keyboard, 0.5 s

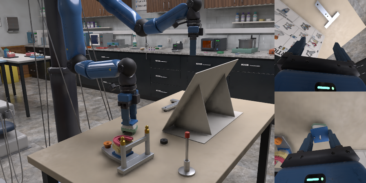R -46 384 998, 0 100 0, 45 0 89, 52. L 271 138 1265, 0 100 0, 22 0 98, 94. Base. Camera 439, -1 25 97, 100 4 0

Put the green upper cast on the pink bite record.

R> r13 s2 q1 x10
